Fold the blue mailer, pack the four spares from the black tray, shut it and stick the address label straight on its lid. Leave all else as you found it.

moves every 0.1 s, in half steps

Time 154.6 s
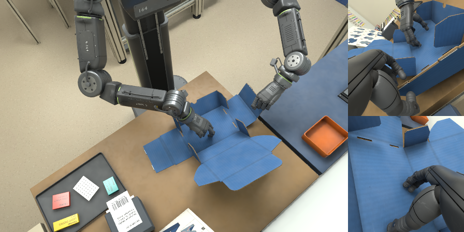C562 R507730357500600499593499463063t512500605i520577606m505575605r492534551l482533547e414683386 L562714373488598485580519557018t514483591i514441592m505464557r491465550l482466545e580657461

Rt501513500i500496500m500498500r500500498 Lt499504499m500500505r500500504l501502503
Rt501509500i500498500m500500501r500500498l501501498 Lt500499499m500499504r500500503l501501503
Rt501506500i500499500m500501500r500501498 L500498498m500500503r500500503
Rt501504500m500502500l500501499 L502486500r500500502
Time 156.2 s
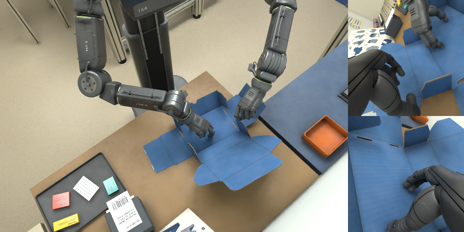C562 R507730357500600499593499463063t512500604i520577606m506575605r492534554l482533549e414683386 L547702357516594470582505558021t514484590i514437592m505464562r491466556l482468549e578647452

hold
Rr500500501
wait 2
L500502498
L500504496
hold
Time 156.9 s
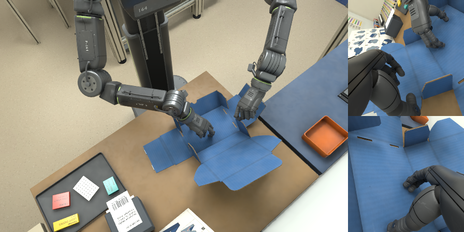C562 R507730357500600499593499463063t512500604i520577606m506575605r492534555l482533549e414683386 L547702357516594469582505558021t514484590i514437592m505464562r491466556l482468549e578647451

hold
hold
L496528494
L492552490
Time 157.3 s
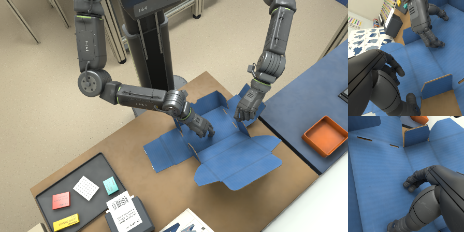C562 R507730357500600499593499463063t512501604i520577606m506575605r492534555l482533549e414683386 L546704356516594469582505558021t514484590i514437592m505464562r491466556l482468549e578648451

L492566490500498500500
L494562494
L496556496
L500550498
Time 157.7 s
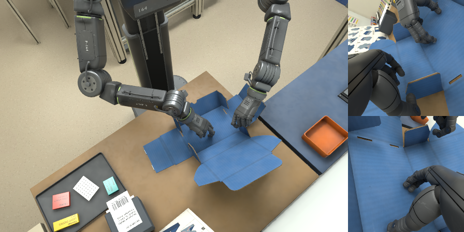C562 R507730357500600499593499463063t512500604i520577606m506575605r492534555l482533549e414683386 L545714355516594470581505558021t514484590i514437592m505464562r491466556l482468549e575653449

L500534498
hold
hold
L500502500
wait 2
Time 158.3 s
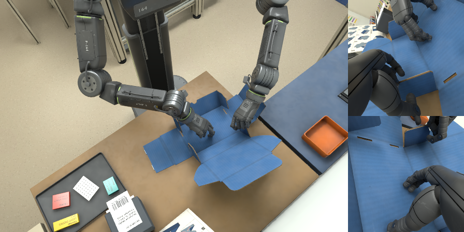C562 R507730357500600499593499463063t512500604i520577606m506575605r492534555l482533549e414683386 L545717355516594469581505558021t514484590i514437592m505464562r491466556l482468549e574656449

Lt501495501i501505500
hold
Lt501496500i501505500
Lt500498500i500505500
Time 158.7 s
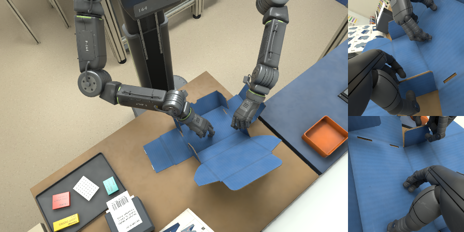C562 R507730357500600499593499463063t512501604i520577606m506575605r492534555l482533549e414683386 L545717355516594469581505558014t514480591i515442592m505464562r491466556l482468549e574656449

Li500505500
Lt500498500i500505500
Lt500497500i500505500
Lt501496500i501505500
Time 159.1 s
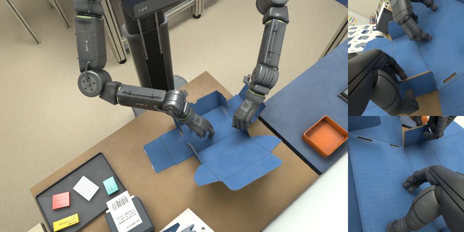C562 R507730357500600499593499463063t512501604i520577606m506575605r492534555l482533549e414683386 L545717355516594469581505558009t514477591i515448592m505464562r491466556l482468549e574656449

Lt500496500i500505500
Li501505500
Lt500497500i501505500
Lt500497500i501505500
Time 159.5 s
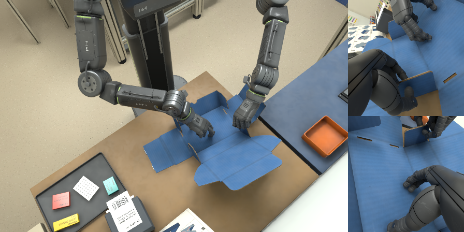C562 R507730357500600499593499463063t512501604i520577606m506575605r492534555l482533549e414683386 L545717355516594469581505558002t515473591i516453592m505464562r491466556l482468549e574656449

Lt500497499i500505499
Lt500496499i500504499
Lt500496499
Lt500496500
Lt501494497i502506496m500500499r500500499l500499500
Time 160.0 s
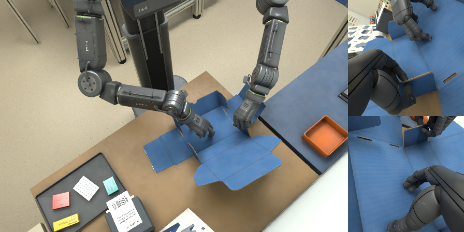C562 R507730357500600499593499463063t512501604i520577606m506575605r492534555l482533549e414683386 L545717355516594469581505558000t514470591i516457592m505464562r491466556l482468549e574656449

Lt502488492i503513490m500500498r500500497l501499498
L500502498t503482488i504518485m500500497
Li501516486
Lt504482488i503518485m500500497r500500498l500500498
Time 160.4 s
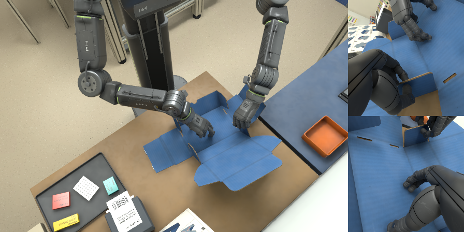C562 R507730357500600499593499463063t512501604i520577606m506575605r492534555l482533549e414683386 L545718355516594469581505558000t513469590i516457592m505464559r492466553l482467548e574656449

Lr500500498
Lm500500497r500500498l500500498
Lr500500498l500499498
hold
Lm500500498r500500498l500499498
L500500500
L498500504498500498500
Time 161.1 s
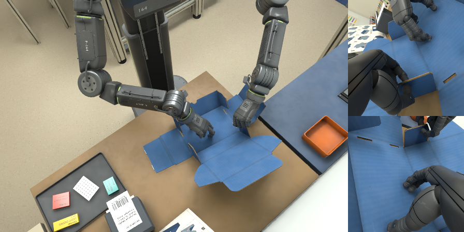C562 R507730357500600499593499463063t512501604i520577606m506575605r492534555l482533549e414683386 L545718355516594469581505558000t513469590i516458592m505463555r492467549l482466544e574656449

L492500512496500498500t505481487m500499498r500499499l500499499
L487502523494500496500e517488519
L483504529492502494500
L481510535490502492500
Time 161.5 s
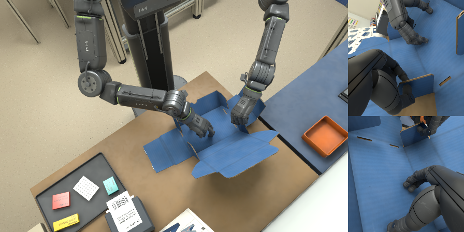C562 R507730357500600499593499463063t512500604i520577606m506575605r492534555l482533549e414683386 L544718359518592466582505558000t514469590i516458592m505462553r492466548l482465543e576654452

L480514539488502492500r500499499
L480518539488502494500
L479522537488502494500
L481522529490502494500
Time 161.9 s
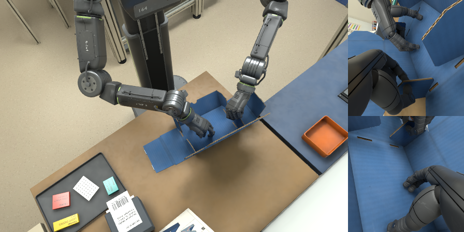C562 R507730357500600499593499463063t512500604i520577606m506575605r492534555l482533549e414683386 L541720365521588459582507556000t514469590i516458592m505462553r492465547l482465543e578655457

L485520523
L491514514496500496500
L492510510498500498500
hold
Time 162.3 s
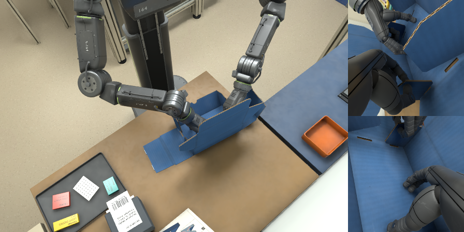C562 R507730357500600499593499463063t512500604i520577606m506575605r492534555l482533549e414683386 L539722367523587456583507556000t514469590i516457592m505462553r492465547l482465543e579658460

hold
hold
hold
R494514502t501512500i500495500m499496500 L498504500
R494498502t502526498i499488500m499489499r500500498l501500498 L500506498
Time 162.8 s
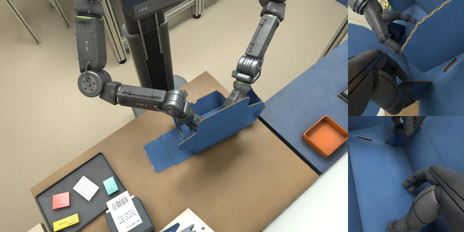C562 R507730358500600499593500463063t512501604i520577605m506576605r492534555l482533549e413683386 L539722367523587456583507556000t514469590i516457592m505462553r492465547l482465543e579659461

R494462502t503540493i499480499m499481497
R496424500t504542490i499477498m500480496r500500498 L500506500
R498386500t504533487i499478495m500480495r500500498l501500498
R496376502500498498500t499483504i501502500m500503503r500500502l500500501
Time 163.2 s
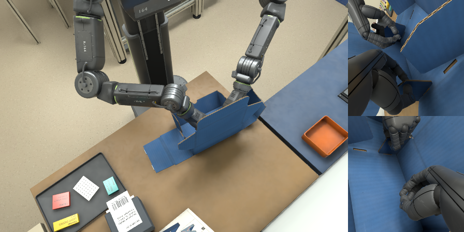C562 R506718357500600499593500462000t516545595i519552603m505551600r492534552l483533547e412680384 L539723367523587456583507556000t514469590i516457592m505462553r492465547l482465543e579659461

R492402504500492496500t497474508i501508502r500500502
Rl500499502
R494478500500494498500r499500502l500500502
hold
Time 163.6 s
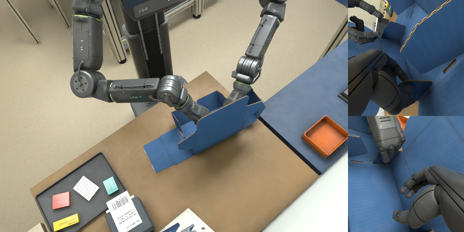C562 R506708358502600499594498466031t512518604i520562605m505562605r492534555l482532549e411676381 L539723367523587456583507556000t514469590i516457592m505462553r492465547l482465543e579659461

Rr500500501
hold
L498498502500500500500
hold
hold
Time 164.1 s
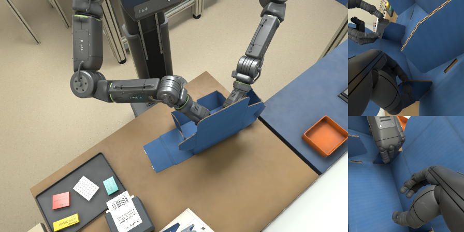C562 R506708357502600499594498466032t512517604i520562605m505562605r492534555l482533550e411676381 L539722367523587455583507556000t514469590i516458592m505462553r492465547l482465543e579659461

hold
L500502502
R496498502498496498500
R486494503498486494500 L500504500
R476490503496476490500 L502506500
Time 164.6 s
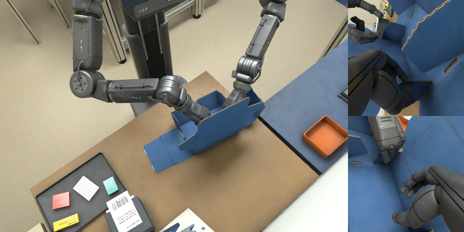C562 R505708358503600499595497468032t512517604i520562605m505562605r492534555l482533550e410676381 L539722367522587455583507556000t514469590i516457592m505462553r492465547l482465543e579659461

R470486503493470486500
R468486501493466484500
R466490501493462482500
R464496501493460482500
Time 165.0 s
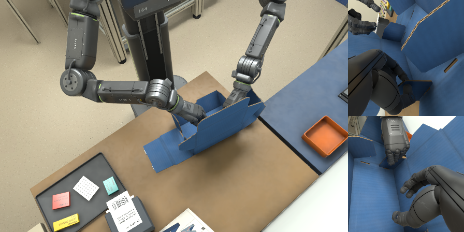C562 R500706358511599496598488486032t512517604i520562605m505562605r492534555l482533550e402674381 L539722367522587455583507556000t514469590i516457592m505462553r492465547l482465543e579659461

R462500502493458482500
R462500502493458482500
R462500500493458482500
R462500500491458482500
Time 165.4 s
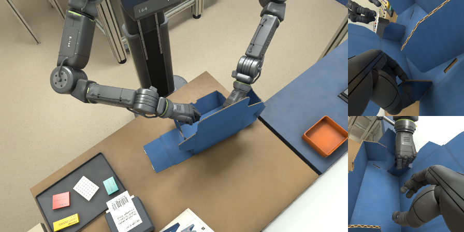C562 R495706358522597496597478511032t512517604i520562605m505562605r492534555l482533550e394672383 L539722367523587455583507556000t514469590i516457592m505462553r492465547l482465543e579659461

R464500499491458480500
R464500499491458480500 Lt505482488r500499499
R464504501493458480500
R468514501493462482500
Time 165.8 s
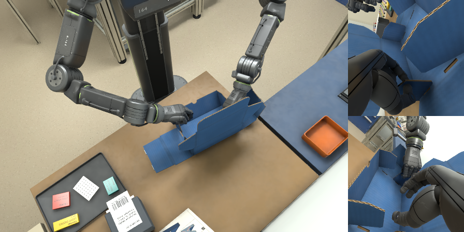C562 R489706358533594498589469534032t512517604i520562605m505562605r492534555l482533550e390673385 L539722367523587455583507556000t515469590i516458592m505462553r492464547l482465543e579659461

R478534501496474488500
R488554500
R496566500498494498500
R498564502
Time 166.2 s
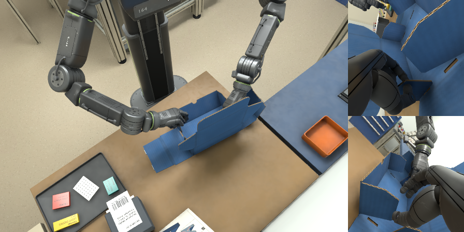C562 R486713358539592500582465545032t512517604i520562605m505562605r492534555l482533550e391676387 L539722367523587455583507556000t515469590i516458592m505462553r492464547l482465543e579659461

R500544502
hold
hold
hold
